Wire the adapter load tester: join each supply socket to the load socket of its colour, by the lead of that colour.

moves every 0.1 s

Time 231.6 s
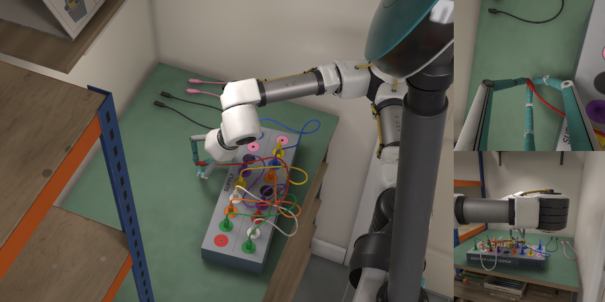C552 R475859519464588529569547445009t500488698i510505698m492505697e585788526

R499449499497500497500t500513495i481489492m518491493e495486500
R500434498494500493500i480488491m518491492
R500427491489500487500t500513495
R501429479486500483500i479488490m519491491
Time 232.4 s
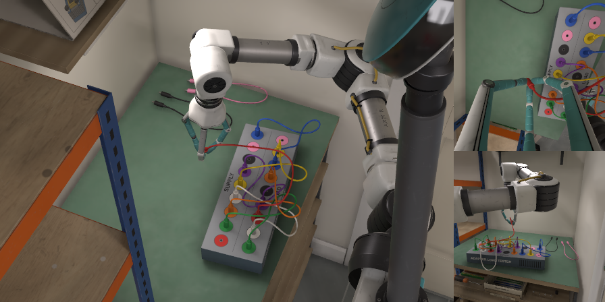C552 R479826501494600503578507437008t500489697i509505698m493505697e564777525

R512498428482499478500
R513501427482500479500e462500491
R513507429484500481500e467500491
R513515433487500484500e472505492
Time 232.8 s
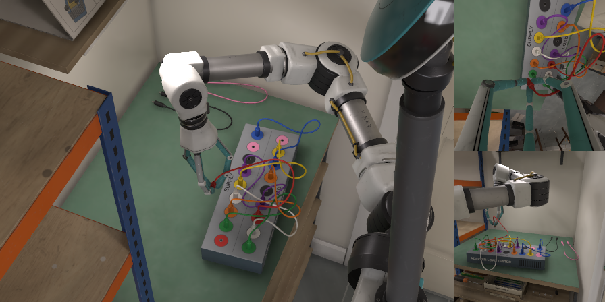C552 R485826475519597483576474440008t500489697i510505698m493505697e550775521

R511529447491500489500e480514495
R508540464t500517494m520488491e491519499
R505540481
R503532492
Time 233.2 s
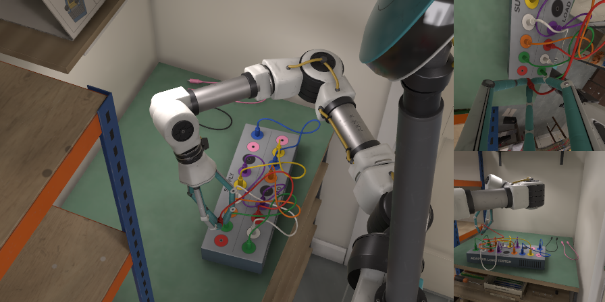C552 R488838459529593476573462443007t500489697i509505698m493504697e545780520

R501519497
hold
hold
hold
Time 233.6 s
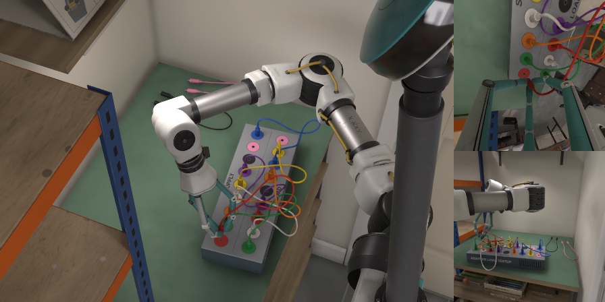C552 R488843459529593475573462443007t500489697i509506698m493504697e545782520

R499507498501500498500
R498515499502500497500
R499519498502500497500
R500516499
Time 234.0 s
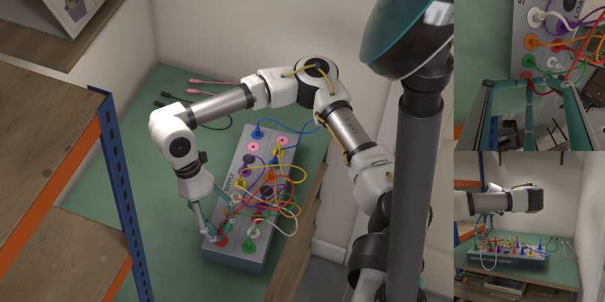C552 R488848459532592477571461442007t500489697i509506698m493504697e543784519

R500513499
R500511499
R500508499
hold
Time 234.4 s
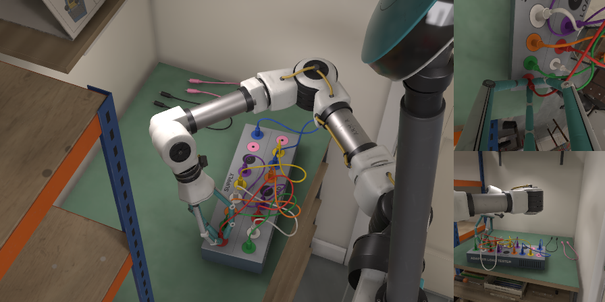C552 R488851459532592477571461442007t500491697i509507698m493505697e543785519

hold
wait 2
R500500499t500513495i480487491m517489492
Rt500510497i483489493m514491494
R500499499502500501500t500506498i489492495m509494496
